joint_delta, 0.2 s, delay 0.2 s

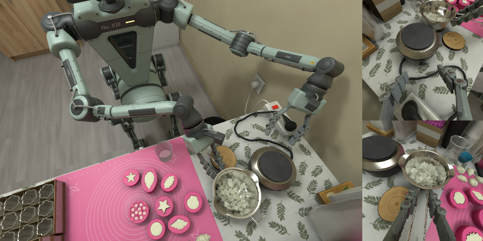R joints 73 -3 -66 69 -146 75 45, 730 165 55, 64 22 -73, 33 -94 0, 25. L joints 63 48 -26 57 -100 94 -40, 698 423 68, 35 -47 -81, -64 -75 16, 78. Torso joints 234. Camera 833 21 626, -48 15 -86, 33 94 -2

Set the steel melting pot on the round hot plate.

R531495516500521527491475
